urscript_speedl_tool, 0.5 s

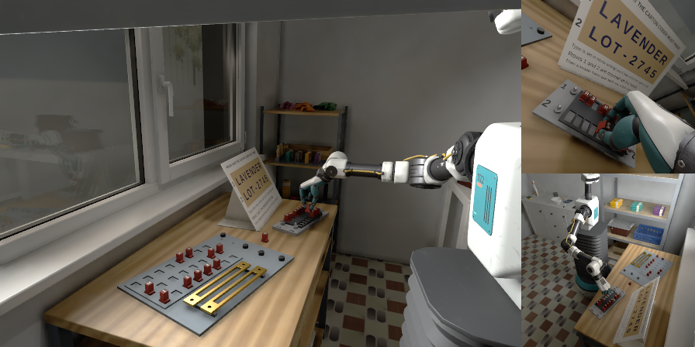R 204 459 1276, 0 100 0, -81 0 59, 5, tips 15 30 124, 16 58 126, 7 44 70, -10 40 62, -21 39 56. Base. Camera 544, 0 25 97, 100 -2 0

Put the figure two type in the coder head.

speedl(in_tool([0.000, 0.001, 0.006, 0.00, 0.00, 0.00]), a=5)
rq_move(255)
set_thumb([0.000, 0.000, 0.000])
set_index([0.000, 0.000, 0.000])
set_middle([0.000, 0.000, 0.000])
set_ring([0.000, 0.000, 0.000])
set_little([0.000, 0.000, 0.000])
set_base([0.000, 0.000, 0.000])
